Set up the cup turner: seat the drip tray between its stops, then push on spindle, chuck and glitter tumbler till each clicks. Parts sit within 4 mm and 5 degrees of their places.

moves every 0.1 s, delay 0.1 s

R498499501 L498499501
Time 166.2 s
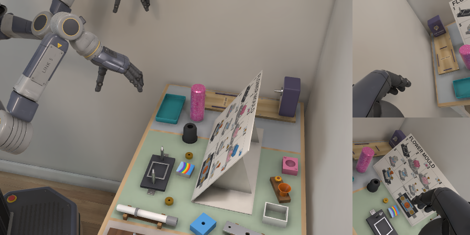C539 R460663489500600500598500518096t515488623i521606624m504606625r487607622l472604602e398659433 L460653601500600500402500482096t515512623i521394624m504394625r487393622l472396602e394651557

hold
Li501500500r500511501l500502501
L499500501i502500500m501500500r500542494l502524507
Li502500500m502500500r502563467l506554496
Lr503549448l507560468
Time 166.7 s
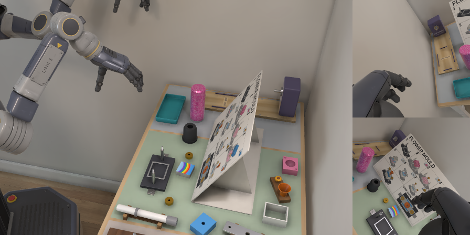C539 R459663489500600500598500518096t515488623i521606624m504606625r487607622l472604602e398659433 L460653601500600500402500482096t515512623i522395624m505394625r487425619l473412608e394651557

Ll505537455
Lr501503481l501510466
Ll500500486
Lr500500498l500498495
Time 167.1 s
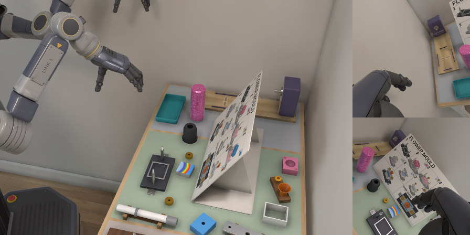C539 R459663489500600500598500518096t515488623i521606624m504606625r487607622l472604602e398659433 L460653601500600500402500482096t515512623i523394624m506394625r490460571l479462564e394651558

Lr500499496l500499497e504505505
Le508511510
R499499501 Lr500500498e509514512
Lr500500499e508513512
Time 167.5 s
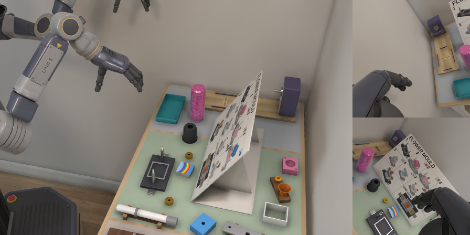C539 R459663488500600500598500518096t515488623i521606624m504606625r487607622l472604602e398659433 L460653601500600500402500482096t515512623i523394624m506394625r490460567l478461560e396654559

hold
hold
hold
Re504503503
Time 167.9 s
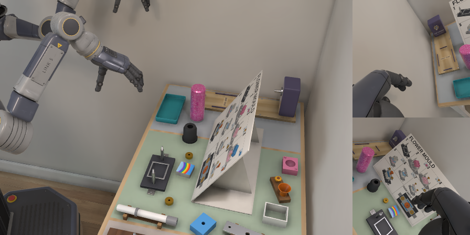C539 R460663489500600500598500518096t515488623i521606624m504606625r487607622l472604602e398659433 L460653601500600500402500482096t515512623i523394624m506394625r490460566l478461560e398657562

Re511514508
Re516519513
Re515519513
hold
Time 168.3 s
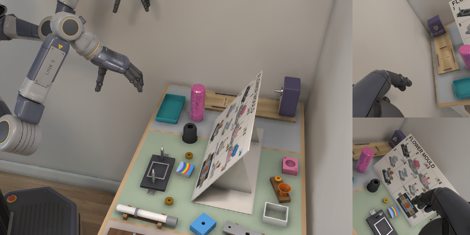C539 R460663489500600500598500518096t515488623i521606624m504606625r487607622l472604602e401664436 L460653601500600500402500482096t515512623i523394624m506394625r490460566l478461560e398657562

hold
hold
hold
hold
hold
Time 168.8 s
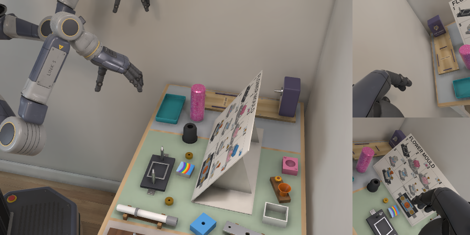C539 R459663488500600500598500518096t515488623i521606624m504606625r487607622l472604602e403666437 L460653601500600500402500482096t515512623i523394624m506394625r490460566l478461560e398657562

B505501495
B513503487
B523506478
B531508470
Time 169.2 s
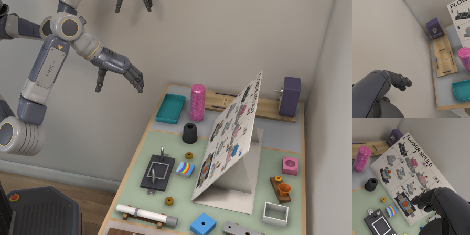C539 R461663486500600500599500516096t515488623i521606624m504606625r487607622l472604602e404666437 L464652599500600500401500484096t515512623i523394624m506394625r490460566l478461560e400657562

B539509462
B545509456
B549510453
B550511450
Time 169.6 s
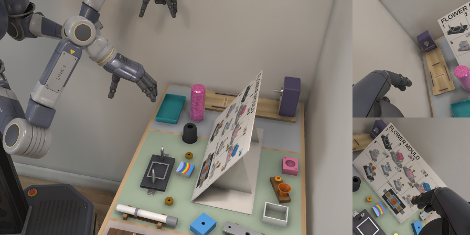C539 R472663477500600500600500504096t515488623i521606624m504606625r487607622l472604602e408666435 L488653588500600500400500496096t515512623i523394624m506394625r490460566l478461560e418657559

B551511449
B551510450
B548510453
B543509458
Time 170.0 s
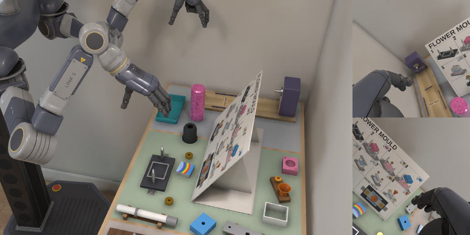C539 R482663462500600500599500488096t515488623i521606624m504606625r487607622l472604602e412666431 L515653570500600500401500512096t515512623i523394624m506394625r490460566l478461560e441657552

B537508464
B530507471
B521505478
B512503488
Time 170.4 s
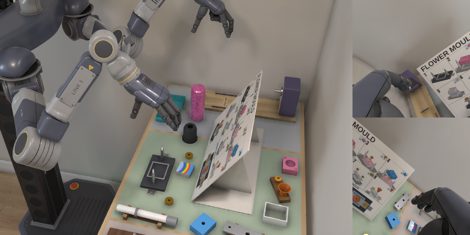C539 R488663452500600500598501479096t515488623i521606624m504606625r487607622l472604602e415666427 L531653556500600500402499521096t515512623i523394624m506394625r490460566l478461560e458657544

hold
hold
hold
hold
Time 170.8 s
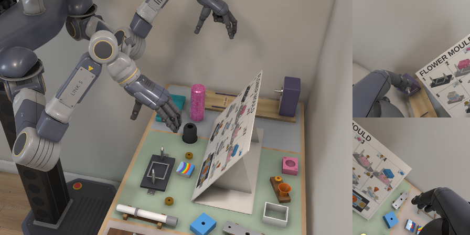C539 R488663450500600500597500477096t515488623i521606624m504606625r487607622l472604602e416666426 L533652553500600500403500523096t515512623i523394624m506394625r490460566l478461560e461657542

hold
hold
hold
hold
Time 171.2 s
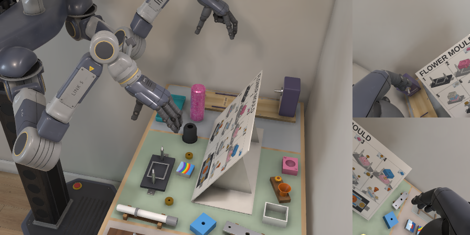C539 R488663450500600500597501477096t515488623i521606624m504606625r487607622l472604602e416666426 L534653553500600500403500523096t515512623i523394624m506394625r490460566l478461560e461657542

L493508504t500498501i500501501m500502500
L488519507t500496501i500504501l501500499
L481529510t500499500i500502500e484519485
L476534513e475516480
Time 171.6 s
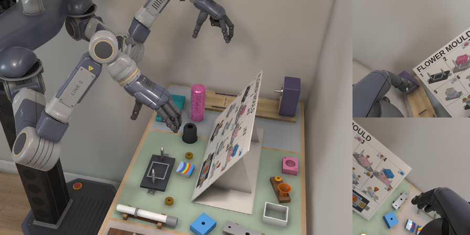C539 R488663450500600500597500477096t515488623i521606624m504606625r487607622l472604602e416666426 L531659554500600500403500523096t515509624i523399626m506395625r490460566l479461560e460661541

L472537515e474517481
L470538516e473517484
L471538516e474515486
L471537516e478520490
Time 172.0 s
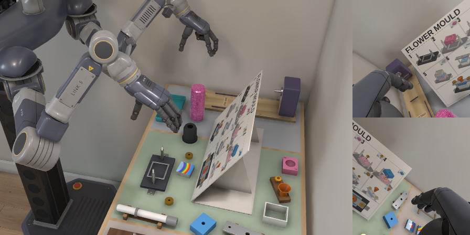C539 R488663450500600500597500477096t515488623i521606624m504606625r487607622l472604602e416666426 L519675560500600500403500523096t515511623i523401626m506396625r490460566l479461559e448668532

L471538516e483526495
L472538516e482527496
L473539515
L474540513
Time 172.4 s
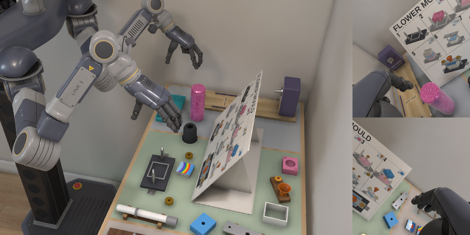C539 R488663450500600500597500477096t515488623i521606624m504606625r487607622l472604602e416666426 L507692567500600500403500523096t515511623i523401626m506396625r490460566l479461559e439679529

L477542512
L481544510e478528503
L488547506e475528504
L494548503e475532508
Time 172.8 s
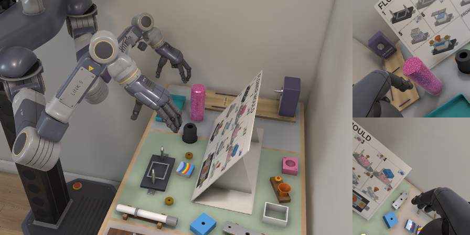C539 R488663450500600500597500477096t515488623i521606624m504606625r487607622l472604602e416666426 L498712571500600500403500523096t515511623i523401626m506396625r490460566l479461559e429692529

L498546501e477535513
L501541500
L501531501
L499520501
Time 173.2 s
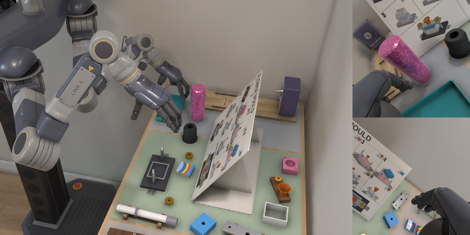C539 R488663450500600500597500477096t515488623i521606624m504606625r487607622l472604602e416666426 L497731571500600500403500523096t515511623i523401626m506396625r490460566l479461559e419706534

L499510500
hold
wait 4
L499499502
hold
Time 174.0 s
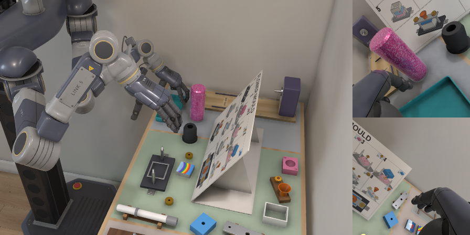C539 R488663450500600500597500477096t515488623i521606624m504606625r487607622l472604602e416666426 L497735571500600500403500523096t515511623i523401626m506396625r490460566l479461559e417709536

hold
hold
L498507501499500499500
L498514500
L499517500
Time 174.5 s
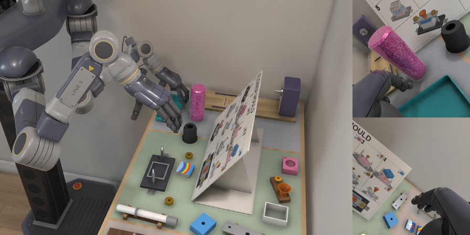C539 R488663450500600500597500477096t515488623i521606624m504606625r487607622l472604602e416666426 L497737571501600500403501523096t515511623i523400626m506396625r490460566l479461559e416709536

L500518501e493504503
L499515501
L499510501
hold
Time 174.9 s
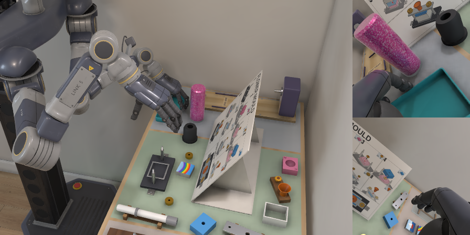C539 R488663450500600500597500477096t515488623i521606624m504606625r487607622l472604602e416666426 L497744571500600500403501523096t515511623i523400626m506396625r490460566l479461559e412712538

L499501501
Li501496499
hold
Lt500492501i501500499m500504500
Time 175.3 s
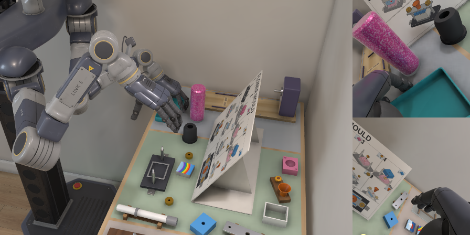C539 R488663450500600500597500477096t515488623i521606624m504606625r487607622l472604602e416666426 L497744571501600500403501523096t515511623i523400626m506396625r490460566l479461559e411712538

Lt500491501i500510500m500512500
Lt500492501i500510500
Li500501500m500505500
Lt500492501i500500501m501500500
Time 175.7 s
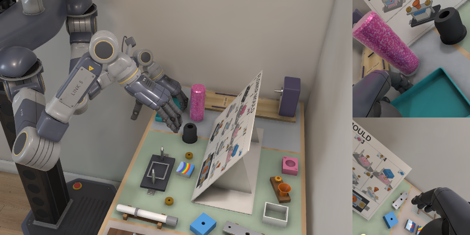C539 R488663450500600500597500477096t515488623i521606624m504606625r487607622l472604602e416666426 L497745571501600500403501523086t515505624i524405625m506405625r490460566l479461559e411712538

Lt500482502i499505501m500504500r500500497l500500498
Lt500475501i499512501m500511500
Lt501475500i499514501m500513499r500500497l501500497
L500498501t501476500m500514499r500500497
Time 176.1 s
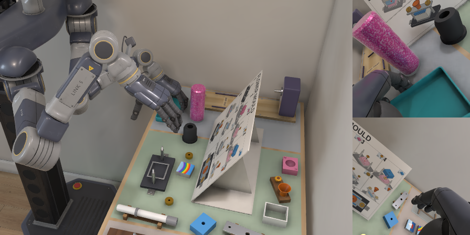C539 R488663450500600500597500477096t515488623i521606624m504606625r487607622l472604602e416666426 L497744571501600500403501523083t515501625i524404626m506403625r490460564l479461557e411712538

L499488502500498500500r500500497l501500498
L498476504500496500500m500513500r500500497l500500498
L497465508500491500500r500500497l500500498
L496457513500487500500e515478486
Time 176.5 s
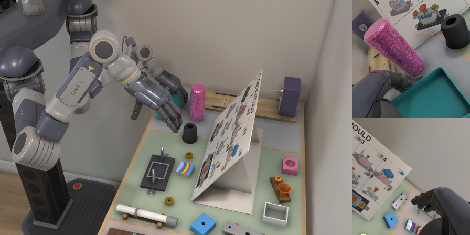C539 R488663450500600500597500477096t515488623i521606624m504606625r487607622l472604602e416666426 L497737572501600500402501519083t515501624i524404626m506404625r491460560l479461555e413710537

L497454517500485500500r500499497l500499498e520474486
L498455520500483500500e523473489
L501459521500482500500
L504464520500483500500r499499499l500499499
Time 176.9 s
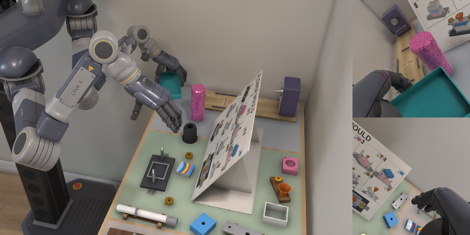C539 R488663450500600500597500477096t515488623i521606624m504606625r487607622l472604602e416666426 L496718579501600500400501494083t515501624i524404626m506404625r491459557l479460552e421700531

L507470518500483500500
L510474517500483500500
L514479515500483501500r500498499l500499499
L518484512500482500500
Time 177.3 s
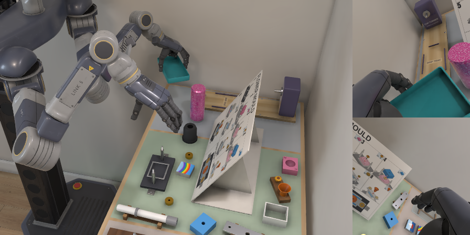C539 R488663450500600500597500477096t515488623i521606624m504606625r487607622l472604602e416666426 L500705587501600500405500468083t515501624i524404626m506404625r490458557l478459551e430691529

L521489510500482500500
L523493508501483500500e515494504
L526497506500483500500
L529502503500483499500
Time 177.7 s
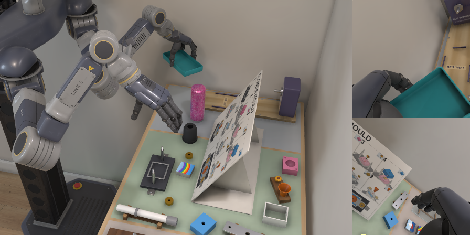C539 R488663450500600500597500477096t515488623i521606624m504606625r487607622l472604602e416666426 L510701590500600500417500444083t515501624i524404626m506404625r490457556l478458551e438688531

L532507501500482499500
L535512499500482499500
L537516497500483499500
L539520495500483500500
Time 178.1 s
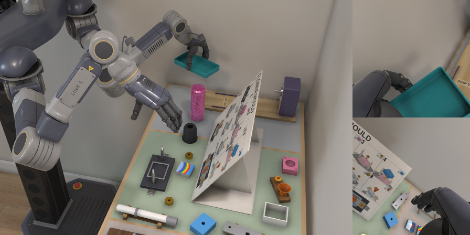C539 R488663450500600500597500477096t515488623i521606624m504606625r487607622l472604602e416666426 L523704590500600501433500426083t515501624i524404626m506404625r490457556l478458551e446689535

L539525493500483500500e523500515
L538529492500483499500e524499517
L537531491500484499500e525500520
L534534491500485499500e526499523
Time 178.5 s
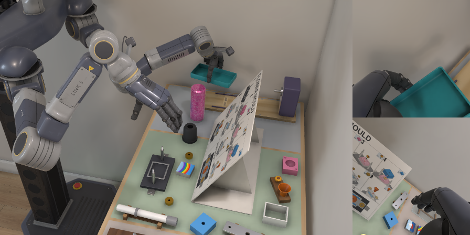C539 R488663450500600500597500477096t515488623i521606624m504606625r487607622l472604602e416666426 L540715587500600501454501411083t515501624i524404626m506404625r490457556l478458551e456690542

L528536491499487499500t502475500e524498523
L520535493499488499500
L511529496499492499500
L503519499500496499500
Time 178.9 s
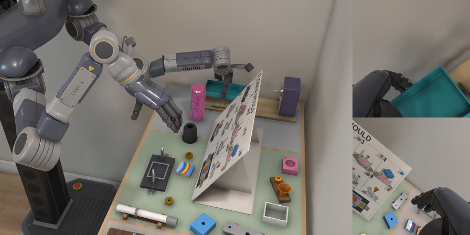C539 R488663450500600500597500477096t515488623i521606624m504606625r487607622l472604602e416666426 L553732583500600501475501403083t516501624i524404626m506404625r490457556l478458551e467689551

L500509500
hold
hold
hold
L498505501
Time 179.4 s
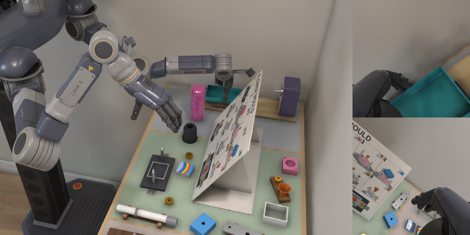C539 R488663450500600500597500477096t515488623i521606624m504606625r487607622l472604602e416666426 L554736582500600501477501403083t516501624i524404626m506404625r490457556l478458551e468691554

L497509500500500501500
L498509500
L499507501
L499506502
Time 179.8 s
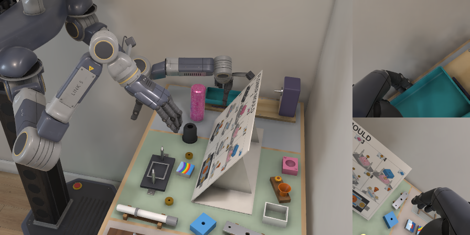C539 R488663450500600500597500477096t515488623i521606624m504606625r487607622l472604602e416666426 L554739582499600501477501403083t516501624i524404626m506404625r490457556l478458551e468692554

L499504502
L499503501t500476500i500513501m499513499
L499502501
hold
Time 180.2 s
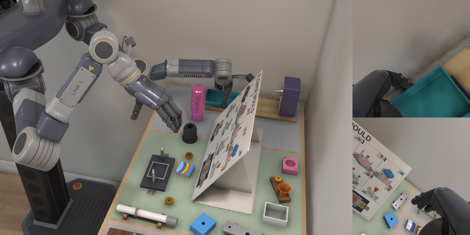C539 R488663450500600500597500477096t515488623i521606624m504606625r487607622l472604602e416666426 L554742582499600501477501403083t516501624i524404626m506404625r490457556l478458551e468693555

hold
Lt500481501i500509501m500509500
L498499501t500494500i500503500m500503500
Lt500501500i500499500m500499500
L499497501t500502500i500498500m500498500
L499488501t500503500i500497500m500497500
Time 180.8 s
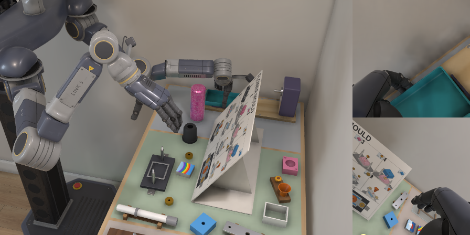C539 R488663450500600500597500477096t515488623i521606624m504606625r487607622l472604602e416666426 L554742582499600501477501403084t516503624i524404625m506404625r490457556l478458551e468693555

L499478501t500503500i500496500m500496500
L496466500t500506500i500495500m500494500r500502504l500502504
L492457498500501500500i500496500r500501503l500501503e498482489
L486455494r500502506l501502506e493482484
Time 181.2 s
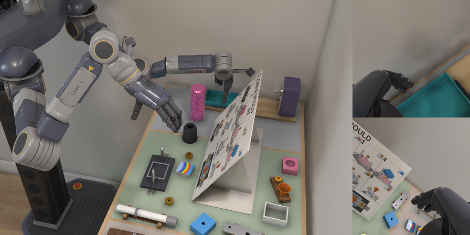C539 R488663450500600500597500477096t515488623i521606624m504606625r487607622l472604602e416666426 L553735582499600501477501403093t516507624i524399625m506399625r490457556l478458551e468690553

L480456491500501500500t499500500r500501504l500500503e489485482
L475459488500502501500r500500504l500500503
L471462485r500500502l500500502
L468467482500502500500r500500502
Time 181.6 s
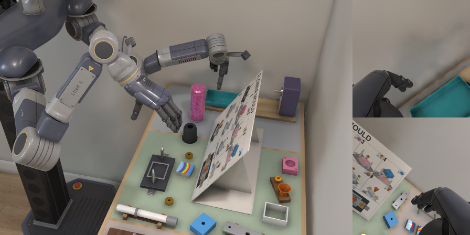C539 R488663450500600500597500477096t515488623i521606624m504606625r487607622l472604602e416666426 L545714578499600501474501403096t515510623i524397625m506396625r490459563l478460557e462683545

L466471480499502500500r500500502
L464476477499502500500r500500502l501500501
L462481475500502501500r500501501e470497481
L462489473500503501500r500501501l500501501
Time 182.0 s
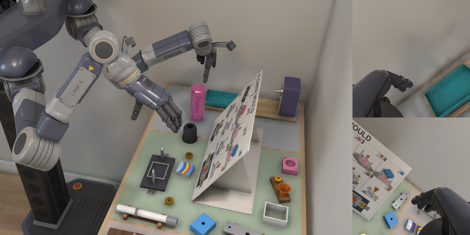C539 R488663450500600500597500477096t515488623i521606624m504606625r487607622l472604602e416666426 L533702570500600501472500404096t515510623i524397625m506396625r490459565l478460558e451682536

L462495471500503501500l500501501
L463504470500503500500e463505486
L465511469500502500500e461502487
L468518469500502501500e464507492
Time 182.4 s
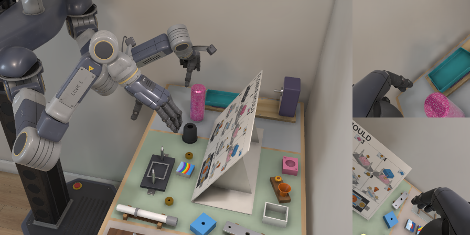C539 R488663450500600500597500477096t515488623i521606624m504606625r487607622l472604602e416666426 L514698555500600501467500406096t515510623i524397625m506396625r490460566l479461560e436684529

L472523470499503501500e466507495
L476528472499503500500e468504496
L480528476500502500500e475507499
L486520483500502500500
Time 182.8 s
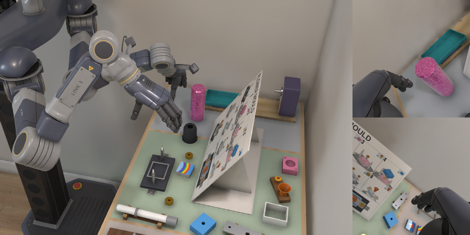C539 R488663450500600500597500477096t515488623i521606624m504606625r487607622l472604602e416666426 L502708541499600500464500407096t515510623i524397625m506396625r490460566l479461560e419686526

L491512489
L495506495499501501500
hold
hold
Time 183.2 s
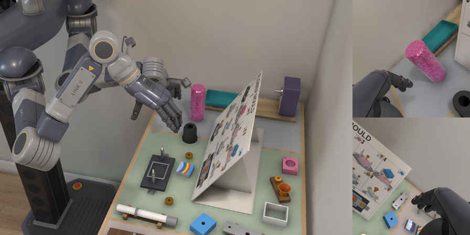C539 R488663450500600500597500477096t515488623i521606624m504606625r487607622l472604602e416666426 L498715535499600500462500408096t515510623i524397625m506396625r490460566l479461560e414689526

hold
L499499501 B502497497
B508488487
B517476474
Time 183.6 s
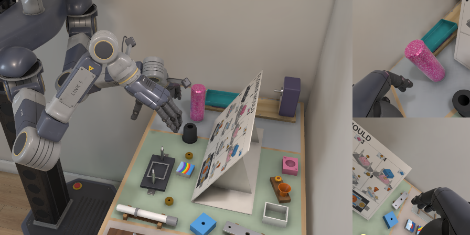C539 R488663450500600500597500477096t515488623i521606624m504606625r487607622l472604602e416666426 L498715535499600500461499408096t515510623i524397625m506396625r490460566l479461560e415689526

B525464463
B529456455
B531452451
B531454452
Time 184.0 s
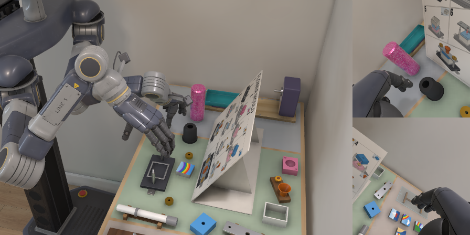C539 R483663423499600500594501467096t515488623i521606624m504606625r487607622l472604602e408666407 L501715507498600500452499412096t515510623i524397625m506396625r490460566l479461560e418689506

L497498504500500499500 B527459457
B521468466
B514479478
hold
